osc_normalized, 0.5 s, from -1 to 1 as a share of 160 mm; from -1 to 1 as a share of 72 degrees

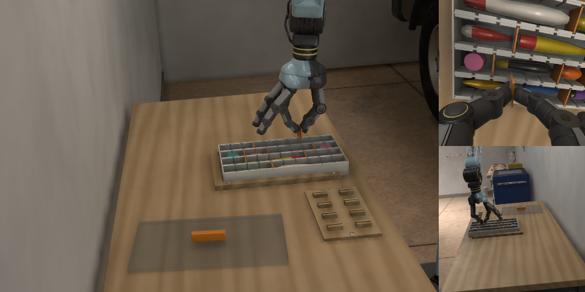R 443 -179 90, 9 -2 -100, 96 -28 10, 0, tips 0 -11 176, 30 108 169, 0 10 178, -30 106 171. Camera 1320 1208 723, -39 -84 -38, -89 45 -7

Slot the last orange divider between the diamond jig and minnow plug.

[-0.035, -0.089, -0.018, 0.001, -0.003, -0.069, 0.99, 0.000, 0.000, 0.000, 0.000, -0.023, 0.008, 0.000, 0.000, 0.000, 0.000, 0.000, 0.000]
